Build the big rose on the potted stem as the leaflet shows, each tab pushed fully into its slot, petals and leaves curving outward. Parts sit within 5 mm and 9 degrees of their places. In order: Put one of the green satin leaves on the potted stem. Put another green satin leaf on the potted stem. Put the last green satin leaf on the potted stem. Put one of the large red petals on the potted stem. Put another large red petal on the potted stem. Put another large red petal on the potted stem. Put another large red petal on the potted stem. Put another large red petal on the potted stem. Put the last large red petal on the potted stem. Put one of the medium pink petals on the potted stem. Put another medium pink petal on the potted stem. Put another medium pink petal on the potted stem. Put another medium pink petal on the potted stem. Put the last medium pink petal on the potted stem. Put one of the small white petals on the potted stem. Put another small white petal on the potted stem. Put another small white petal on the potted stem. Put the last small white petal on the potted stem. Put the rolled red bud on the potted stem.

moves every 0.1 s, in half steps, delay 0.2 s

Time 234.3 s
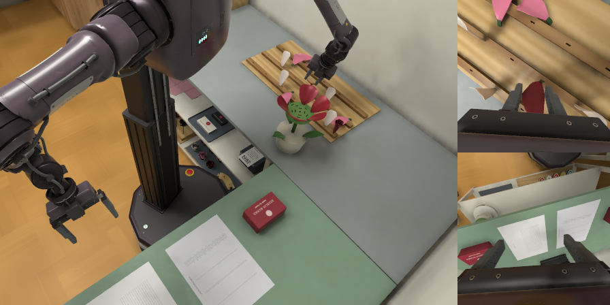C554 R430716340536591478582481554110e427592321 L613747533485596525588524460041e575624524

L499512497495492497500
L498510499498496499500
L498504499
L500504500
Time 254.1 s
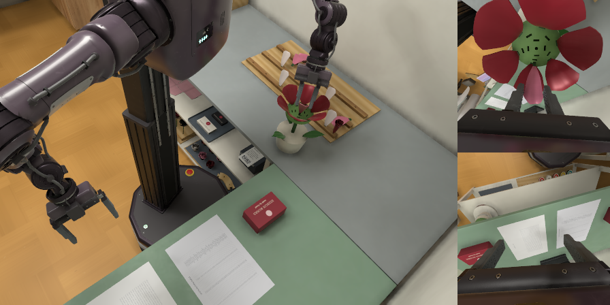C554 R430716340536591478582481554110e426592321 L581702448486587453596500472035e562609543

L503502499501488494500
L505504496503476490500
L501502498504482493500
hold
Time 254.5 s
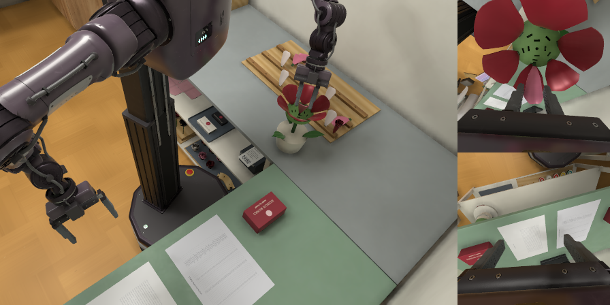C554 R430716340536591478582481554110e426592321 L581702448490588453597498475035e562609543

hold
hold
L498508503498502499500
L496514502
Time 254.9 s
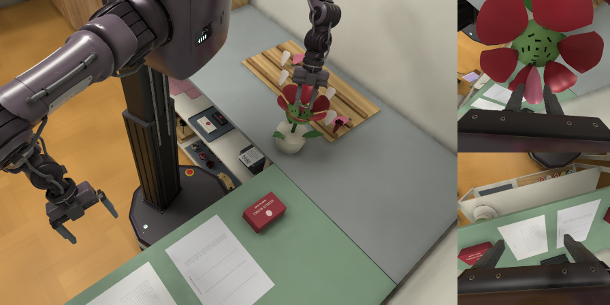C554 R430716340536591478582481554110e426592321 L581702448496589454598496483035e562609544

L496516502
L497516501
L497514501
L499512502
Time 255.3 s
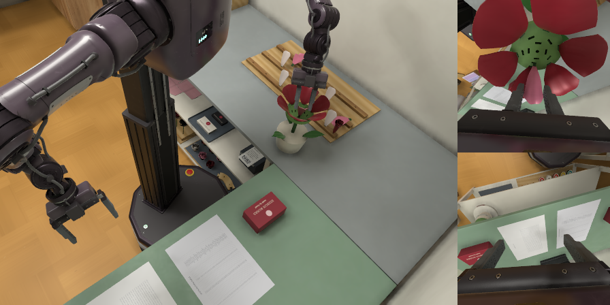C554 R430716340536591478582481554110e426592321 L581705448496589454598495482035e562610543

L501508503
L500506504
hold
hold
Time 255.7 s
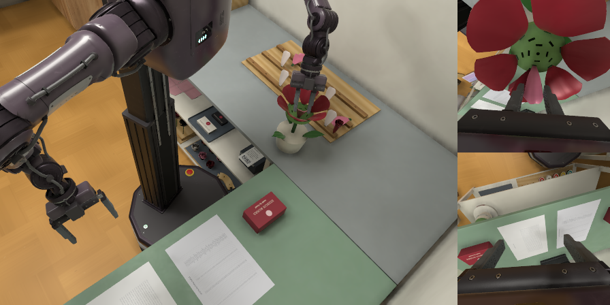C554 R430716340536591478582481554110e426592321 L581707447496588453598495482035e562611543

L500502504502500501490
L498502503502500501534
hold
L498500503
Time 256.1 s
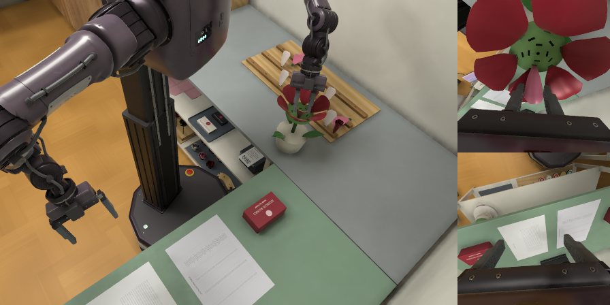C554 R430716339536591478582481554110e426592321 L581707447495588453598496482035e562611543

hold
hold
hold
hold
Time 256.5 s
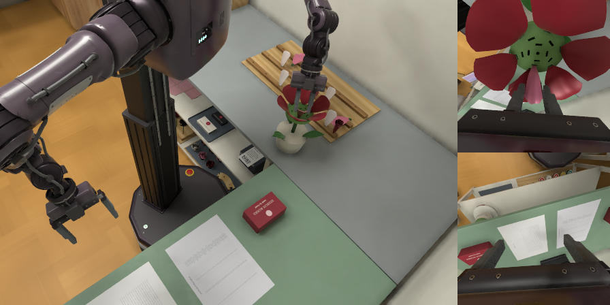C554 R430716339536591478582481554110e426592321 L581707447496588453598496482032e562611543

hold
hold
hold
L499496502
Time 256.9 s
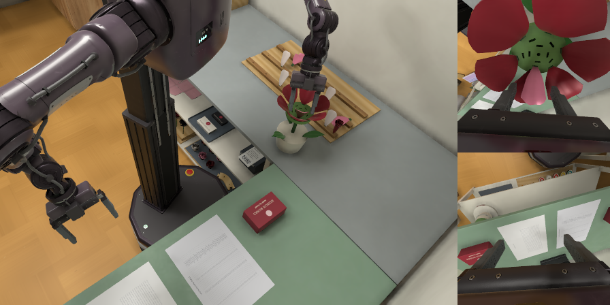C554 R430716340536591478582481554110e426592321 L581707448495589454598496482069e562611543

L498482511
L504466521500498500500
L521462531504482505500
L536468537509466512503
